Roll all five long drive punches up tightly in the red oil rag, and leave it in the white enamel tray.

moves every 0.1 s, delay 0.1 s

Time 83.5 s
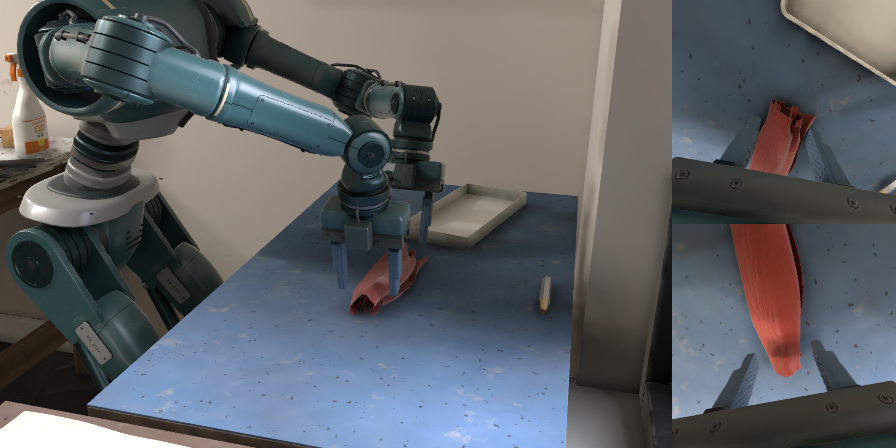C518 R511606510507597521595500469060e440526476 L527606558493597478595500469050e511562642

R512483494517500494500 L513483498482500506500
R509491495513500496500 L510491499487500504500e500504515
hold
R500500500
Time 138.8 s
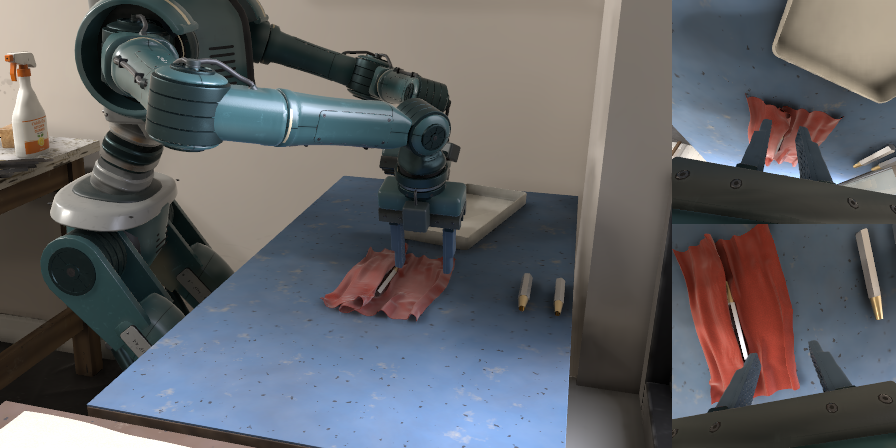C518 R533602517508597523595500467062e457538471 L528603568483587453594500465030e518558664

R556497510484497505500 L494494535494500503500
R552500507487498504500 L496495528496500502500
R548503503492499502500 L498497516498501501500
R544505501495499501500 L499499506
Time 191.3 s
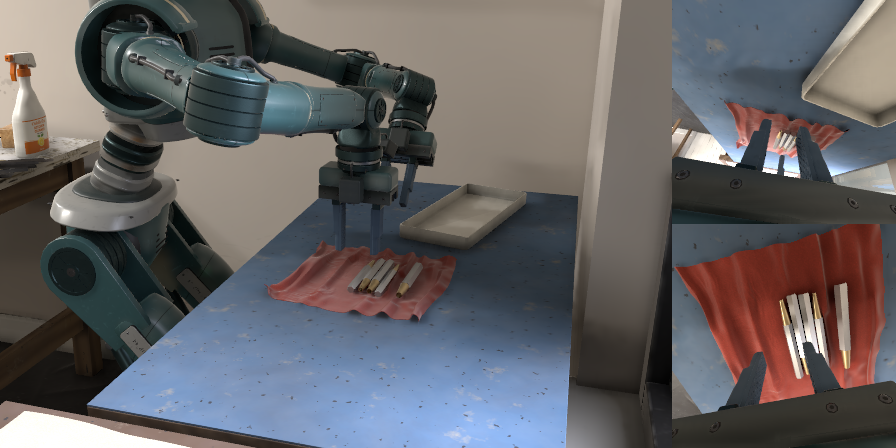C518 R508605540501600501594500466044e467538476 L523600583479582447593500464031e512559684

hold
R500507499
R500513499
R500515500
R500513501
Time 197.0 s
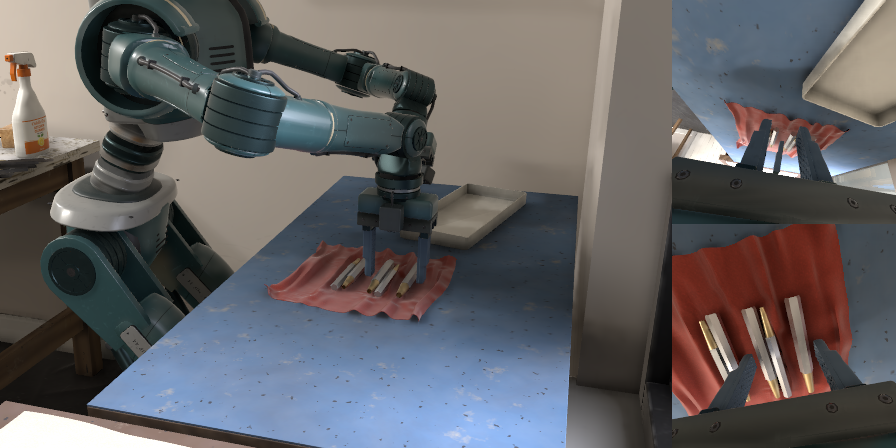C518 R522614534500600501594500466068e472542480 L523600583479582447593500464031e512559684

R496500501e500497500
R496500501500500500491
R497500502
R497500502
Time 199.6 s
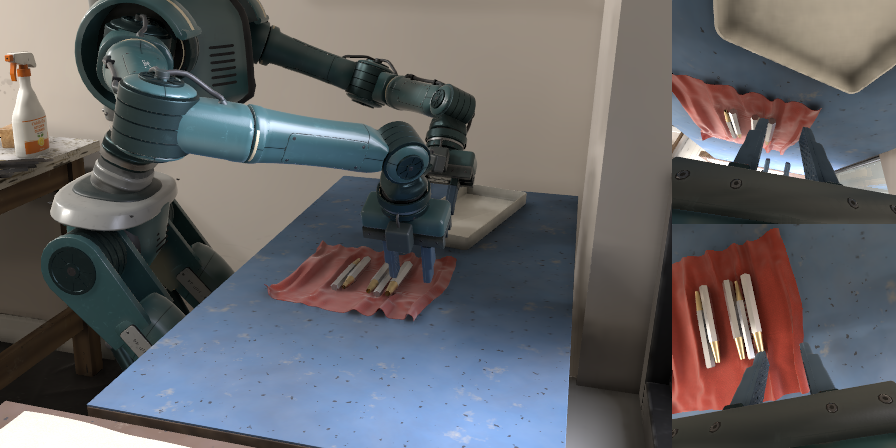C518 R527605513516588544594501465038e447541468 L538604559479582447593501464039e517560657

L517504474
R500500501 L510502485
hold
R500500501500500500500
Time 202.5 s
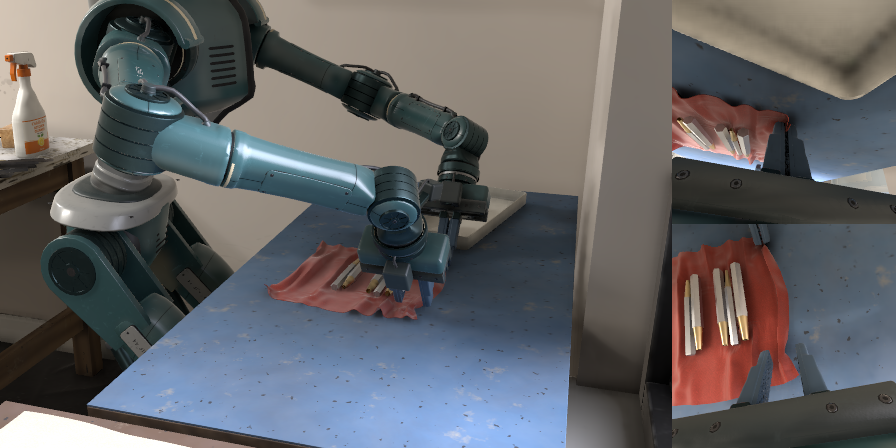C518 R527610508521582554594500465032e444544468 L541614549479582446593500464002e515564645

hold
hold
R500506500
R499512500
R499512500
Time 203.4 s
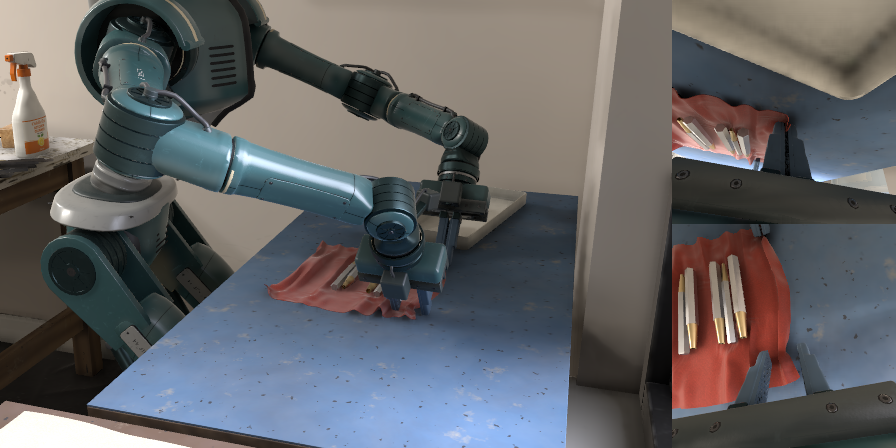C518 R526614509521582554594500465032e444545468 L541614549479582446593500464002e515564645

R490501503
R494501502
hold
hold
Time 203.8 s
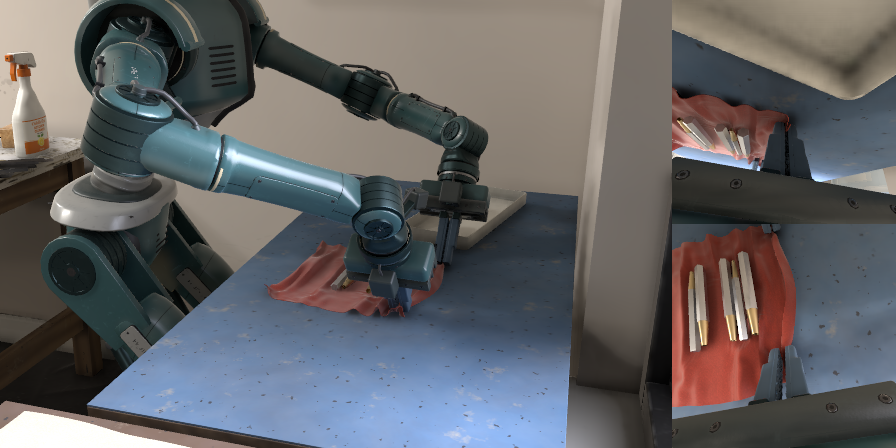C518 R522614510521582554594500465002e441544467 L541614549479582446593500464002e515564645

hold
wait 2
R499495500 L497497502
R496489501 L493491504
R493485502 L489485506
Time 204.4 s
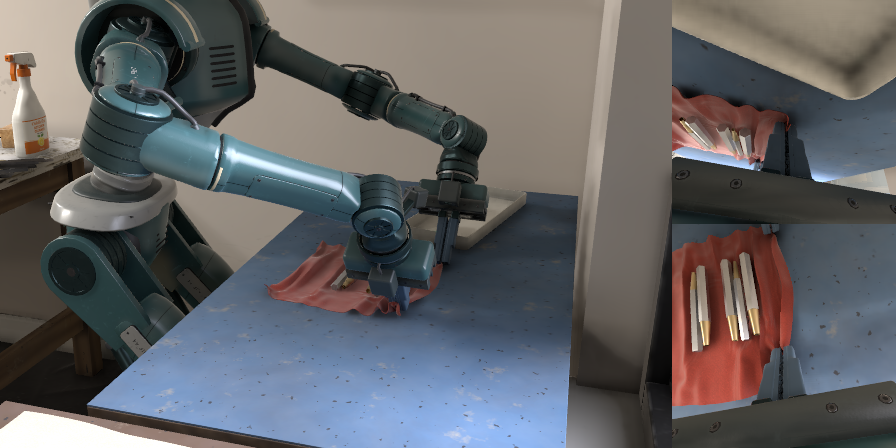C518 R522613510520582554594500465002e441544467 L541614550479582447593500464002e515564645

R489485504 L485484508
R486487505 L481487509
R483491506 L478490509e503496519
R481497506 L478496509
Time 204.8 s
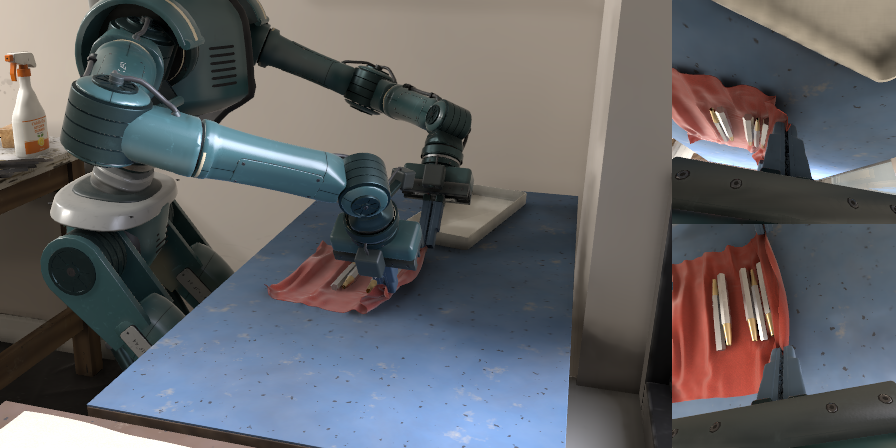C518 R517607512521582554594500465002e436541466 L534608553480582447593500464002e517562652

R482503506 L479502509
R485507505 L482507508
R488508504 L486509506
R491509503 L489510505
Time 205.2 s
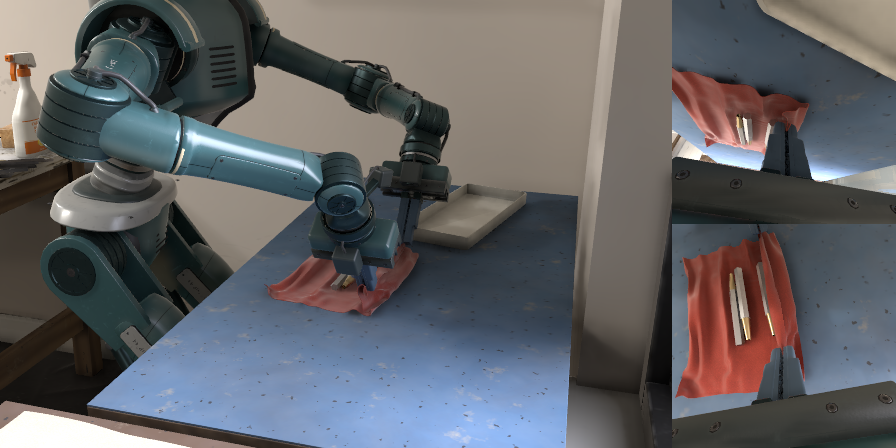C518 R510608514521582554594500465002e430540465 L526609557480582447593500464002e517563659

R494509502 L491509504
R496506501 L495506502
hold
hold
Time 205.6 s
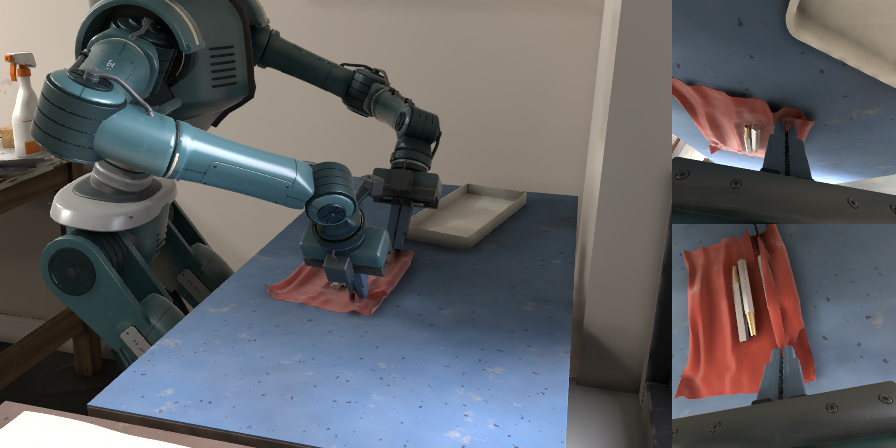C518 R508611515521582554594500465002e429540465 L523612558480582447593500464002e515565661

hold
hold
hold
hold
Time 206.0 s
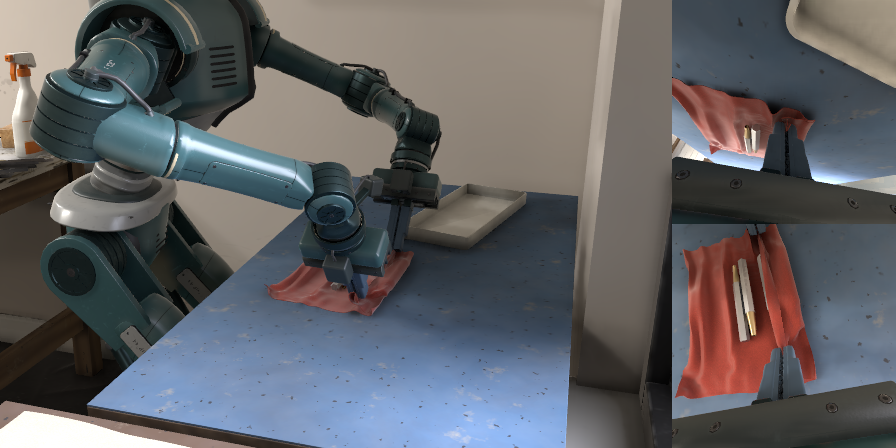C518 R508611515521582554594500465002e429540465 L523612558480582447593500464002e515565661

hold
R499501500 L500501501
R498502500500500500514 L499502501500500500514
R497502501 L497502502
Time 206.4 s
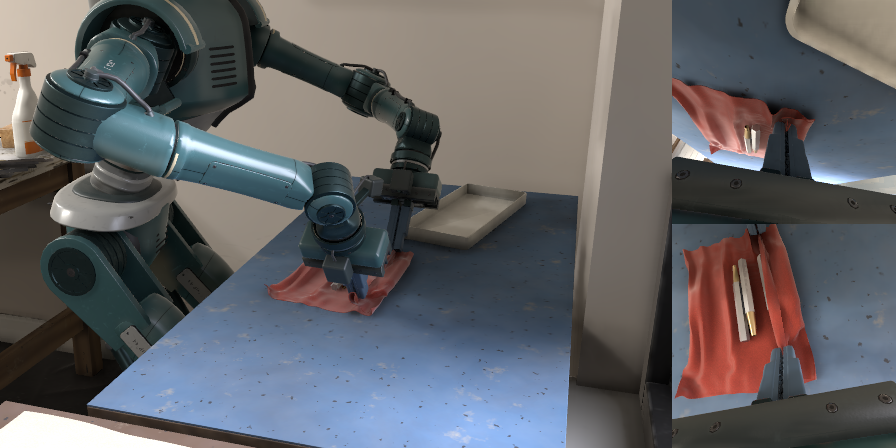C518 R508611515521582554594500465002e429540465 L523612558480582447593500464003e515565661

R496501502 L495501502
R493501503 L493501503
R492499503 L492499503
R494490502 L493489504
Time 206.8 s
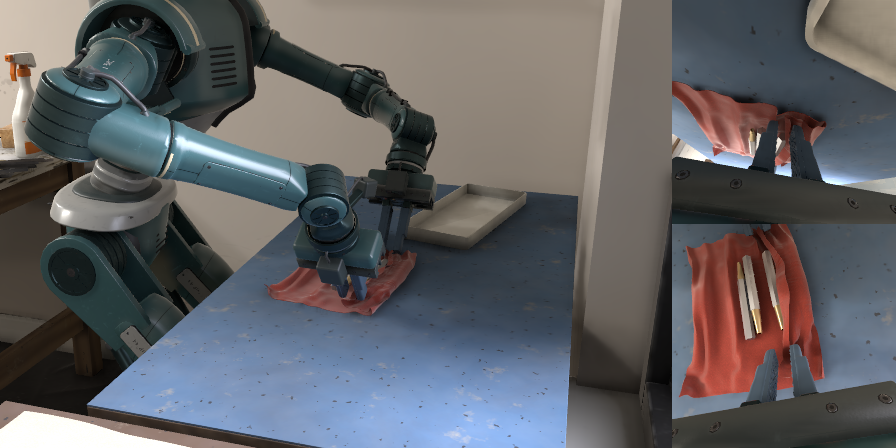C518 R505612516520582554594500465016e427539465 L520613559480582447593500464016e515566662

R497480502500500500520 L496480506500500500516
R499478507497500501500 L495479514
R499483513492500504500 L491484523
R501492524485499507500e526502500 L488489532e497491533
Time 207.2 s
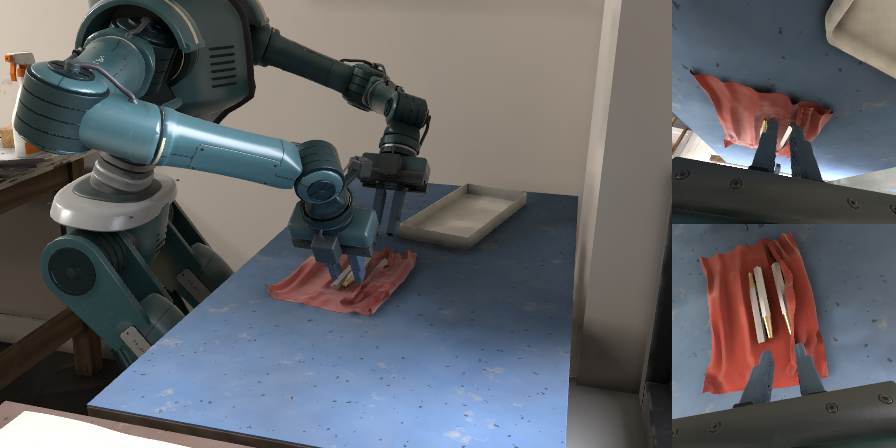C518 R504605518519584551594500465030e425538465 L518606563480582447594500465016e516563666

R503499533478499509500 L486492537
R505503538475499509500 L485493540
R504504537475499509500 L485493539
R504504532477500508500 L487493535
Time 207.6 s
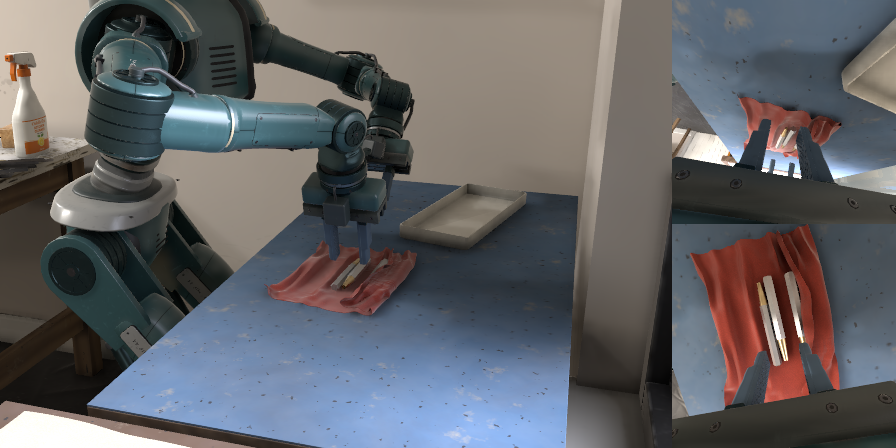C518 R505605531508597523594500466036e442540467 L512602579480582446594499465032e513560681

R503502526481500506500 L489495528
R502501515489500504500 L493497516
hold
L500500500
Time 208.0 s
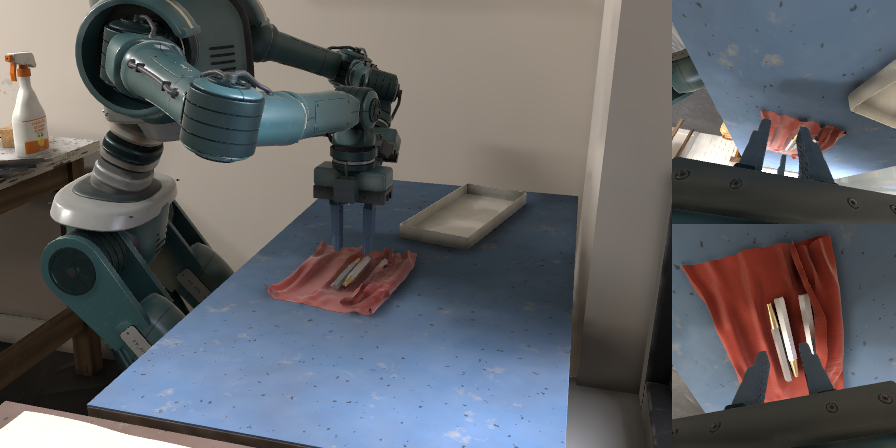C518 R506605540500600500594500467036e466543476 L508600589480582446594500465032e508558693

hold
hold
hold
R500508500500500500497
R500515500500500500497
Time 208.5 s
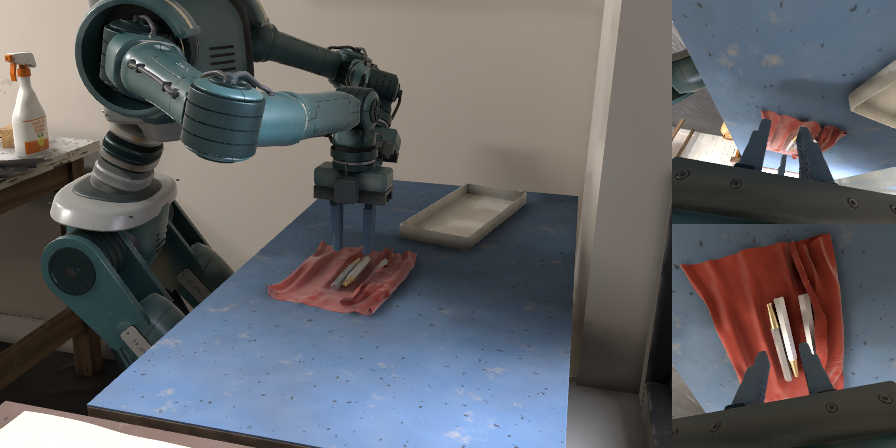C518 R506605540500600500594500466036e466543476 L508600589480582446593500465032e508558693

R500517500
R500514500
R499513500
R500511500
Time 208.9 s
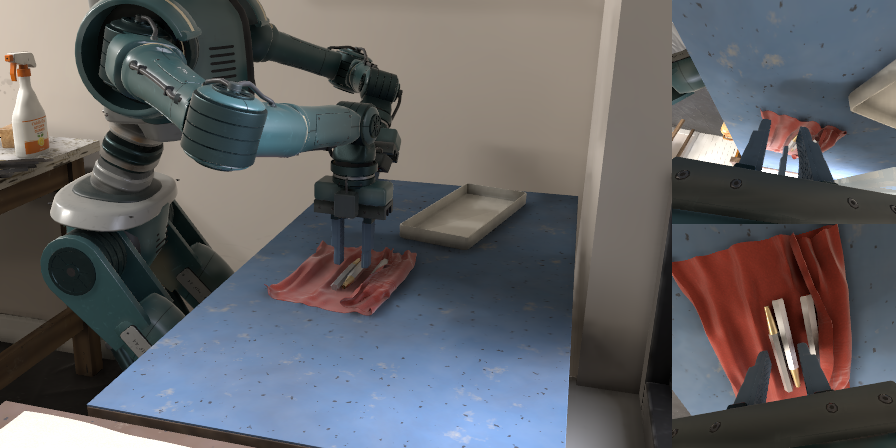C518 R506611540500600500594500466033e466545477 L508600589480582446593500465032e508558693

R500507500
hold
hold
R500499500500500500467
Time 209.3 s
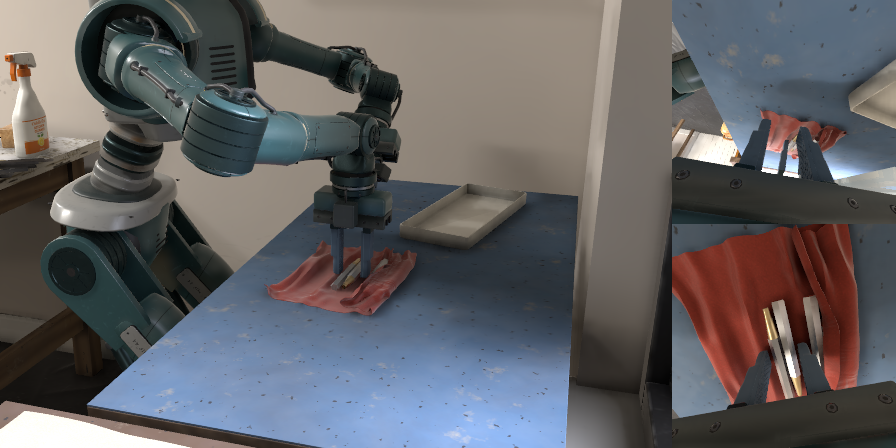C518 R506615540500600500594500466033e466547477 L508600589480582446593500465032e508558693

hold
hold
hold
hold
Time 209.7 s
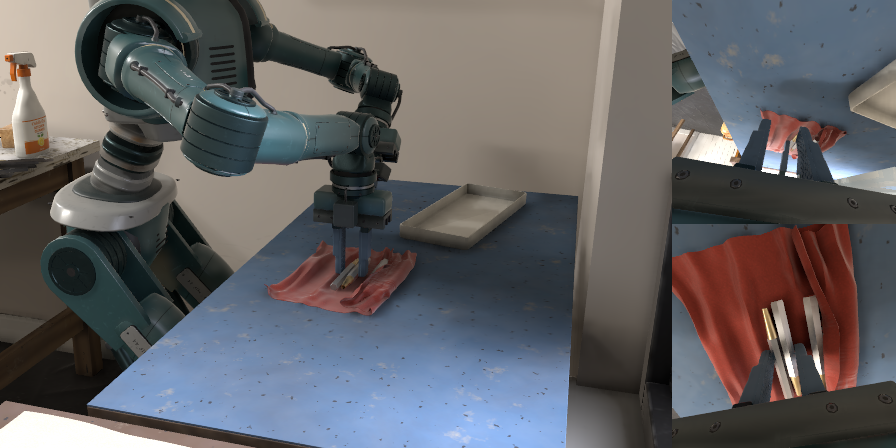C518 R506614540500600500594500466026e466547477 L508600589480582446593500465032e508558693

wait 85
R500490500e501492499
R501480500
R504476499
R509479497
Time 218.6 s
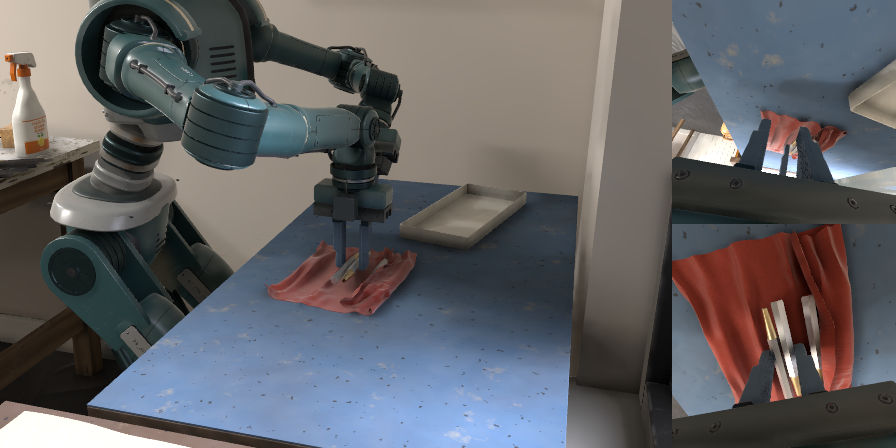C518 R506611540500600500594500466026e466544477 L508600589480582446593500465032e508559693

R521487491
R532494487
R538499485
R537502486
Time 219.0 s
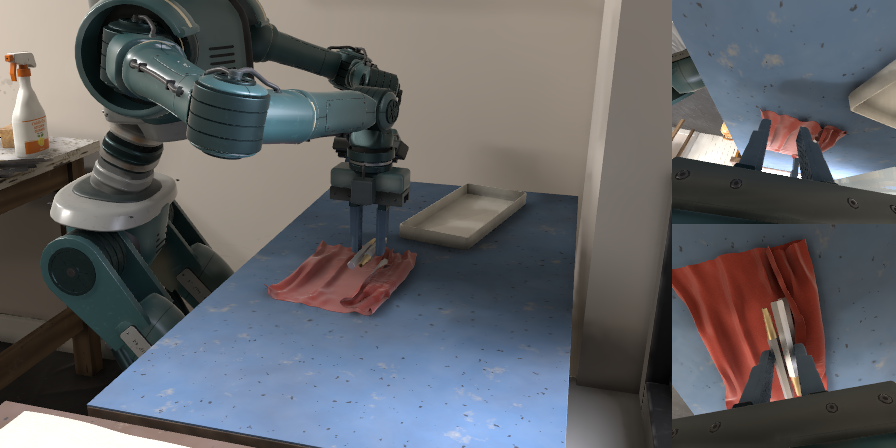C518 R514605537500600500594500466026e468542477 L508600589480582446594500465032e508559693

R526508490
R513514495
R500512499
R492507503
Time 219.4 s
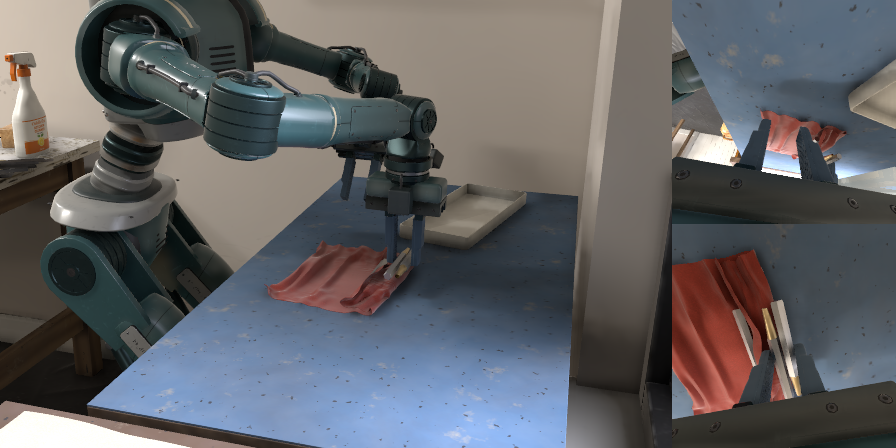C518 R525608533500600501594500467026e472543480 L508600589480582446594500465032e508559693

R487502505
R485501506
R484500506
R485500506
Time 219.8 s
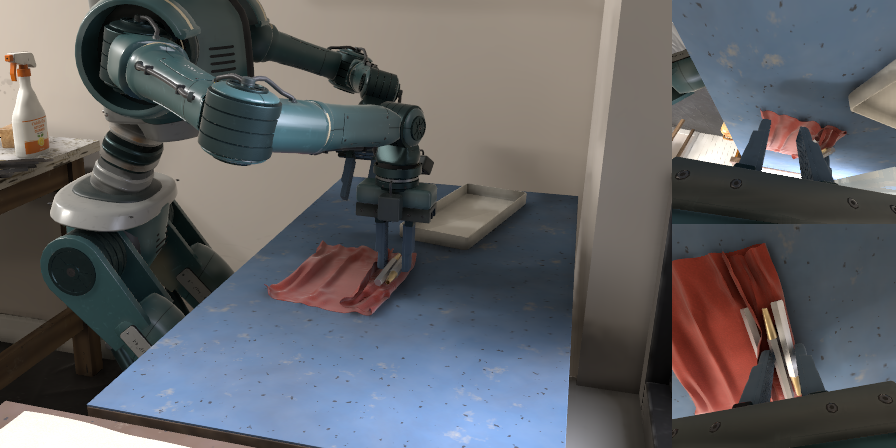C518 R521610535500600500594500467026e470544479 L508600589480582446593500465032e508559693

R491499504
hold
hold
hold
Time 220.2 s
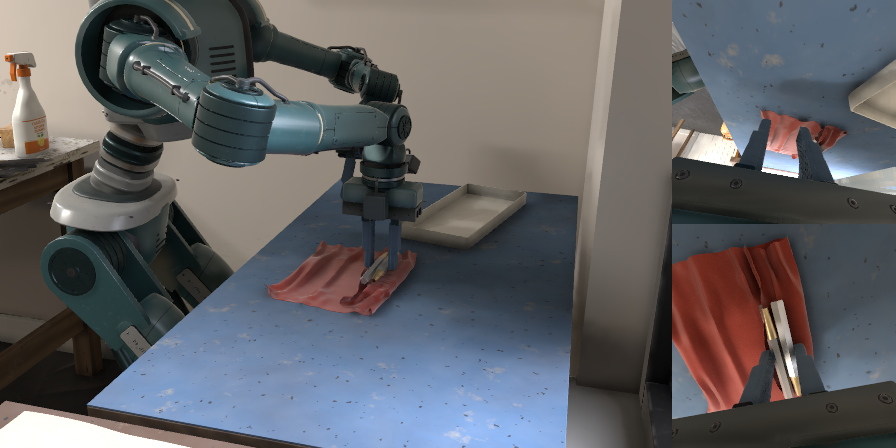C518 R517610536500600500594500466026e469544478 L508600589480582446593500465032e508559693

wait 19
R504499498
R509498496
R511498496
R509500497
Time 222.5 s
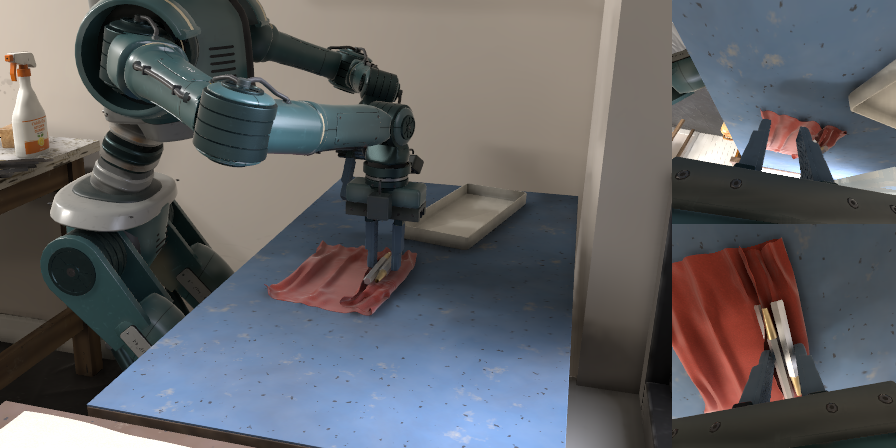C518 R518610535500600500594500466026e469544479 L508600589480582446593500465032e508559693

R506502498
R502503499
R498502500
R496501502
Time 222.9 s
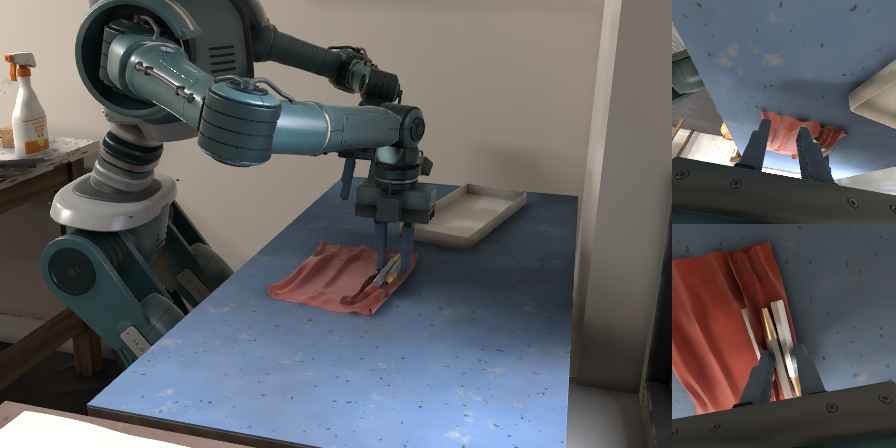C518 R521610534500600500594500466026e470545479 L508600589480582446593500465032e508559693

R494502502e499497499
R493502503
R493502503
R494503502
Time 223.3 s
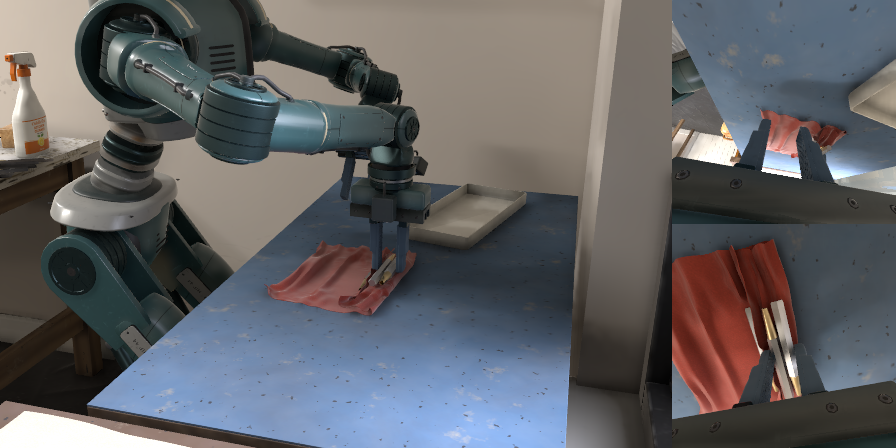C518 R519610535501600500594500466026e470544479 L508600589480582446593500465032e508558693

R496502501
R497501501
hold
hold
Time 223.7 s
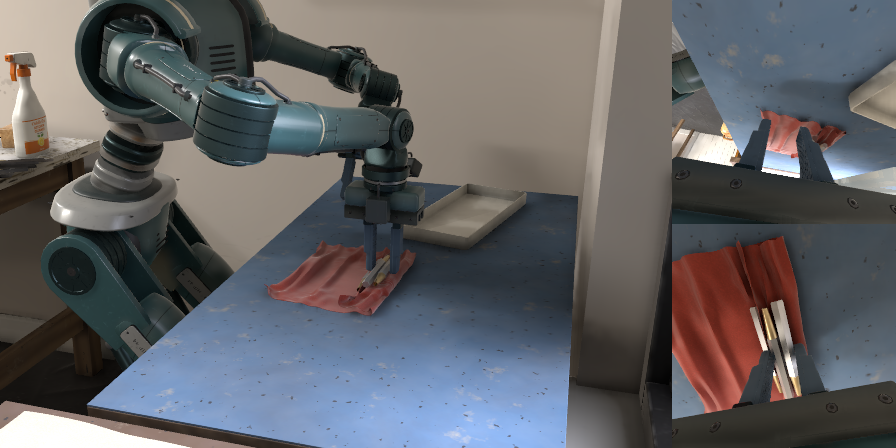C518 R517611536500600500594500466026e469544479 L508600589480582446593500465032e508558693

hold
hold
R498494501
R494489502
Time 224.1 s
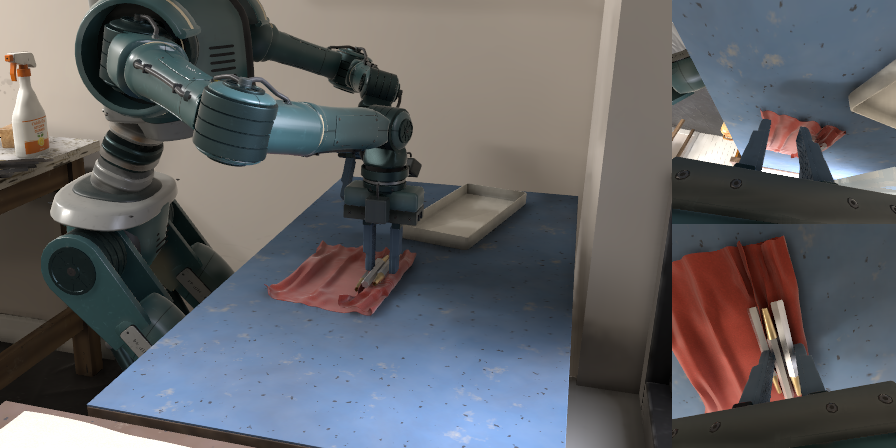C518 R517611536500600500594500466026e469544479 L508600589480582446593500465032e508558693

R484490507
R474496511
R472502511
R477505509
